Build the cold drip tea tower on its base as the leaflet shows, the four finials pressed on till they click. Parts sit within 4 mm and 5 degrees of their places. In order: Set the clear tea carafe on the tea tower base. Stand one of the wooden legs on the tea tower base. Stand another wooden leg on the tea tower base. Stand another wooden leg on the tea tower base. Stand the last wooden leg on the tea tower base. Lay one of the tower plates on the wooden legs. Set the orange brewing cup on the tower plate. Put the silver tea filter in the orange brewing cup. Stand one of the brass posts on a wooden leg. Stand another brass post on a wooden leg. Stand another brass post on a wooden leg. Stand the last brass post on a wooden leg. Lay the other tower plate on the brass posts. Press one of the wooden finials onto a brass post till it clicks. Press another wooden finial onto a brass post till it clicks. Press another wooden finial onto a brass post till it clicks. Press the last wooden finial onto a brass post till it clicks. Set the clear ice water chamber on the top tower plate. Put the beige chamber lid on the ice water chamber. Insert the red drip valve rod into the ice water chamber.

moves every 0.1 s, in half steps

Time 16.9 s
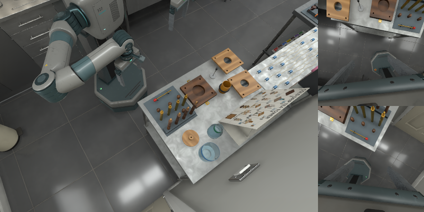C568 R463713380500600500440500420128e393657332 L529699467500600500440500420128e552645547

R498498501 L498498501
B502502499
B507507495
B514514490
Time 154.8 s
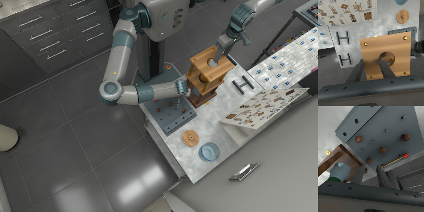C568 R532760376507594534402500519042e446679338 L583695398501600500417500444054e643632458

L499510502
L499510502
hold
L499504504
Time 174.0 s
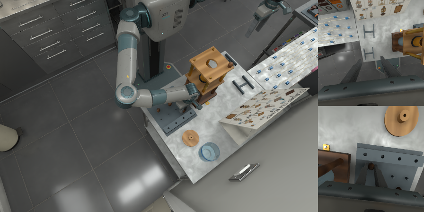C568 R542774354499600500417499444023e462686337 L632689438500600500417500444073e664645512

R499458502
R499422502
R499390502e494438498
R499366504e493422499
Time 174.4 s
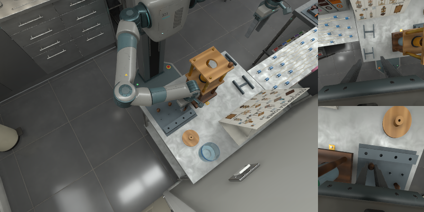C568 R542764354500600499417499444023e461681337 L632689438500600500417500444073e664645512

R502354507e499414502
R504350511
R504350514
R505348515
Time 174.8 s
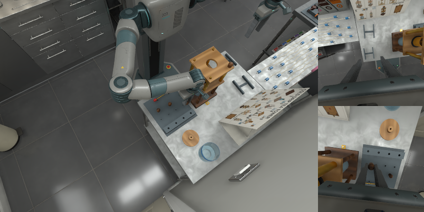C568 R543744355500600499417500444023e460667338 L632689438500600500417500444073e664645512

R505350518
R507350519e512420513
R510350522e517414517
R513352527
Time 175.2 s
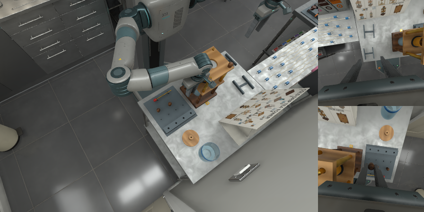C568 R544717358500600499417500444023e462654340 L632688438500600500417500444073e664645512

R515356534
R518364543
R522378548
R525410554e541442523
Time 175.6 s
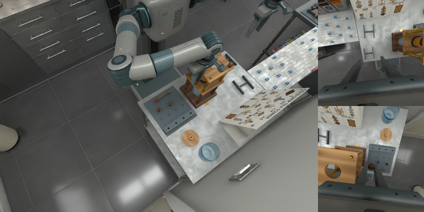C568 R548694364500600499417499444023e467641343 L632689438500600500417500444073e664645512

R531444562e547456520
R541468581e559464520
R552478601501500498500e577466525
R560480619e591462532
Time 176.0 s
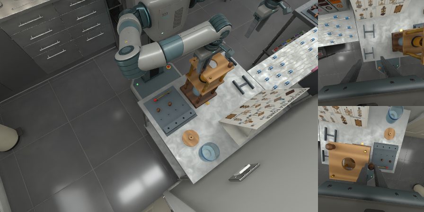C568 R554687376499600499417499444023e476634347 L632689438500600500417500444073e664645512

R565478629e599458542
R567476633e604458548
R565476632e606460555
R564482628e603466556
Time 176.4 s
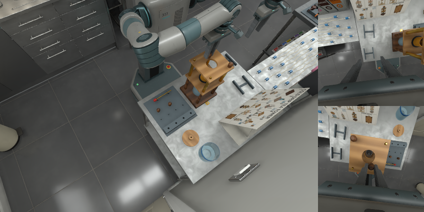C568 R565683396500600499417499444023e492626355 L632689438500600500417500444073e664645512

R557494617e596474555
R544510592
R528524562
R514528533
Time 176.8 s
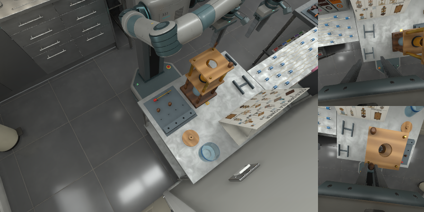C568 R573684413500600499417499444023e505623363 L632689438500600500417500444073e664645512

R504526514
R499518504
R496512502
hold
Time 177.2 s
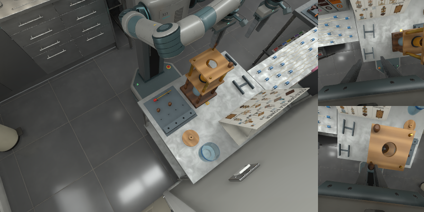C568 R574688414500600500417500444023e507624363 L632689438500600500417500444073e664645512

R497502500
hold
hold
hold
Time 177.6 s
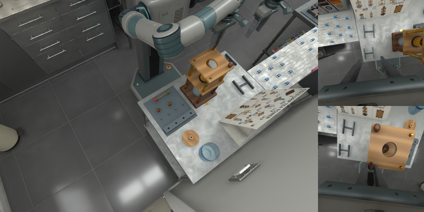C568 R574688414500600500417500444023e507625362 L632689438500600500417500444073e664645512

hold
R494498500
hold
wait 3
R497500500
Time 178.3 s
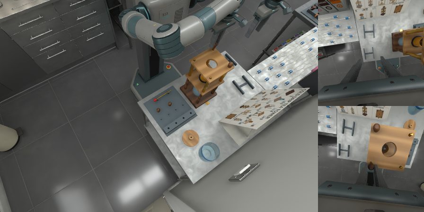C568 R574688414500600500417500444023e507625362 L632689438500600500417500444073e664645512

R498504499
R498508499
R498512499
R498512499
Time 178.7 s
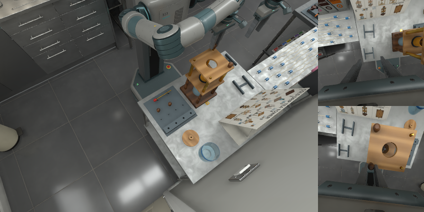C568 R574690414500600500417500444023e507625362 L632689438500600500417500444073e664645512

R498512499
R497510500
R497512503
R496512502
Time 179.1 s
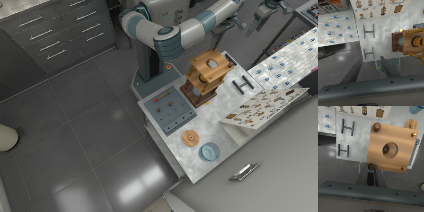C568 R574692414500600500417500444023e508627361 L632689438500600500417500444073e664645512

R497512500
R497512500
R497512500
R496514502
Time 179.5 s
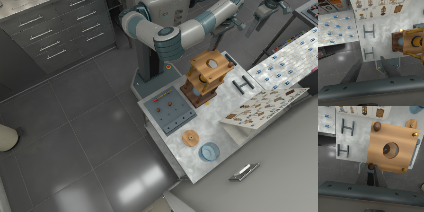C568 R575693414500600500417500444023e508627361 L632688438500600500417500444073e664645512

R497518500
R497520500
hold
hold
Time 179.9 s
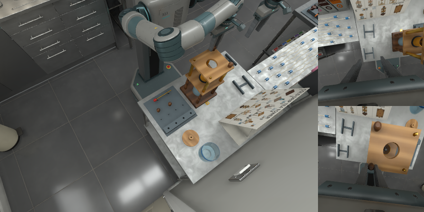C568 R575694414501600500417500444024e508628361 L632689438500600500417500444073e664645512

hold
hold
R494506500
R494500500502500501517
R494498500e500496503
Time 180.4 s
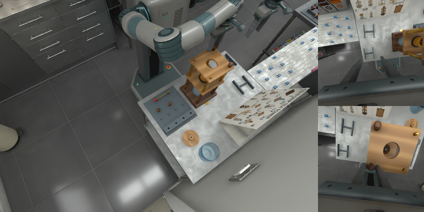C568 R574694414500600500417500444040e508628361 L632689438500600500417500444073e664645512

R497496500
hold
hold
hold
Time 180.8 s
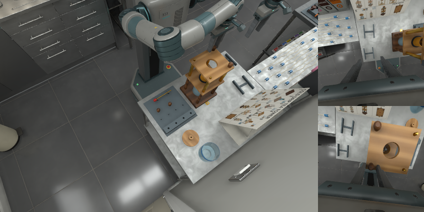C568 R575694414500600500417500444040e508627361 L632688438500600500417500444073e664645512

hold
R497482500
R496462499
R487434494
R475418483
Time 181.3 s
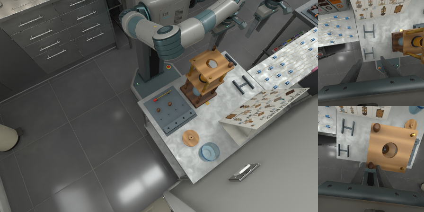C568 R574689413500600500417500444040e507625362 L632689438500600500417500444073e664645512

R448432457
R420462433e410496463
R399494412
R389514405
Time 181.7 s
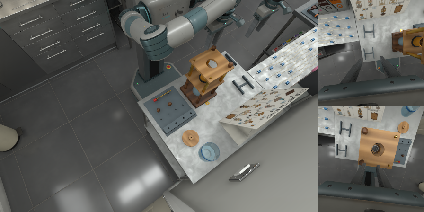C568 R565681404500600500417501444040e494623357 L632689438500600500417500444073e664645512

R387524404
R390528407e375546452
R398524413
R405522420
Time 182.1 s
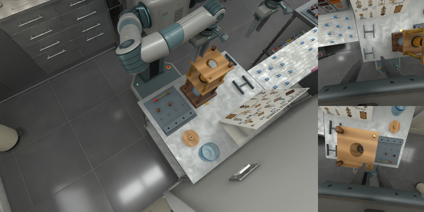C568 R547685389501600501417501444040e473630348 L632689438500600500417500444073e664645512

R421530436
R437548447
R449580458e445558478
R458608463e452568476
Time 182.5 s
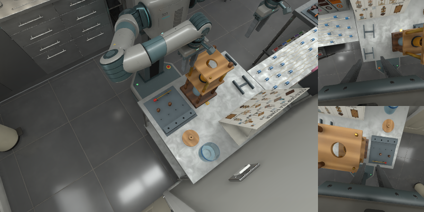C568 R537691380501600501417501444040e460638344 L632688438500600500417500444073e664645512

R460628467e454578476
R461636469e456586477
R460638470e458588482
R461638471e458590484
